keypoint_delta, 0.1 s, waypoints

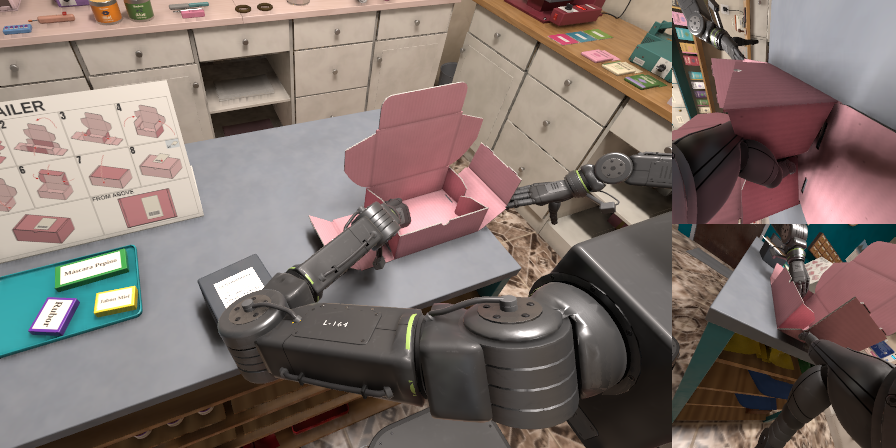R 507 672 637, -11 99 1, -99 -11 10, 81, tips 11 -26 96, 24 125 75, 4 129 85, -15 122 82, -32 103 72. L 150 663 603, -25 74 63, -93 0 -38, 0, tips 13 -34 103, 18 -45 105, 3 -42 105, -11 -39 101, -23 -39 92. Base. Camera 685, 4 75 66, 100 -5 0

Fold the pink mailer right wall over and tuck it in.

R501499502493502501493496498t500501500i499492510m500500500r500500500l500501498 L501514498496493506496493506t506463473i498523487m501509495r501504497l499500500 B500499500
